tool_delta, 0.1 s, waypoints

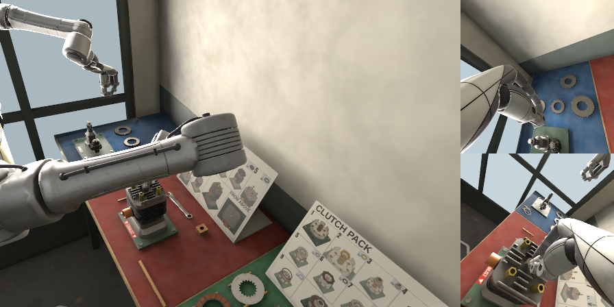R -200 708 794, -1 100 -1, -59 0 80, 0, tips 17 39 134, 17 61 135, 7 48 67, -11 47 60. L -417 588 1164, 0 100 0, -40 0 -91, 0, tips 19 -44 122, 20 -58 124, 7 -47 74, -11 -45 65. Base. Camera 1757, 6 58 82, 99 -11 0

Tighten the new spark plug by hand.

R500500501500499488500t500499500i500500499m500500500r500500500 L500500500t500499499i500502499m500500500r499501501 B500500501
